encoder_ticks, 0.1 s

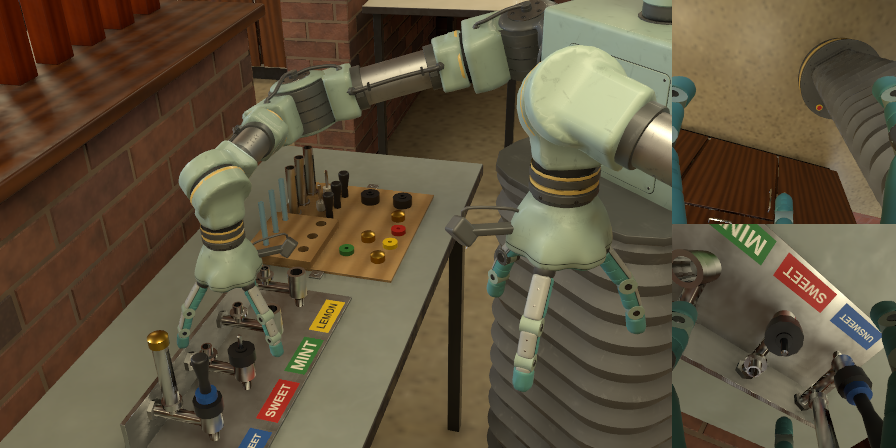R joints 73 37 -76 82 -141 111 139, 565 -241 133, 0 0 -100, 66 75 0, 142, tips 0 -81 147, 70 41 147, -71 41 147. L joints 102 48 -79 121 -118 129 -60, 399 215 354, 0 0 -100, 0 -100 0, 142, tips 0 82 147, 71 -41 147, -71 -41 147. Torso joints 459. Base. Camera 862 665 849, -40 -76 -51, -87 50 -6
2874,2465,1183,2984,448,3314,3631,142,0,-81,147,70,41,147,-71,41,147,3213,2594,1150,3423,700,3514,1361,142,0,82,147,71,-41,147,-71,-41,147,459,0,0,2048

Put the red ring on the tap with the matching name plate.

2877,2477,1182,3002,451,3318,3624,142,0,-76,148,67,39,147,-68,39,147,3213,2594,1150,3423,700,3514,1361,142,0,82,147,71,-41,147,-71,-41,147,459,0,0,2048
